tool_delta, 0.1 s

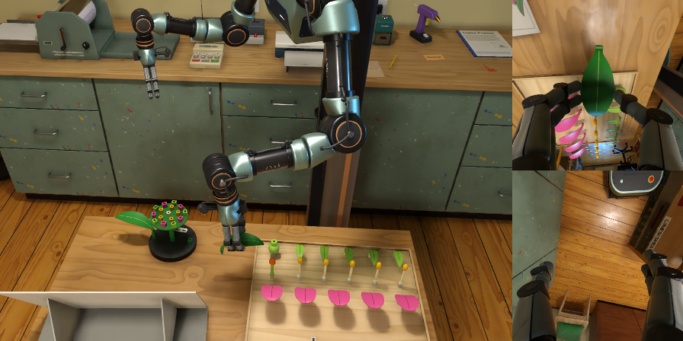R -375 867 1588, 0 100 0, 28 0 -96, 126, tips 0 -75 146, 12 74 147, -12 74 147. L -41 958 917, 19 98 4, 16 -7 98, 45, tips 0 31 145, 12 -31 146, -12 -30 147. Base. Camera 1111, 0 62 78, 100 0 0

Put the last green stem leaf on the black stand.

R500500500500500500500 L557540501504499501485t500494499i500504499m500504499
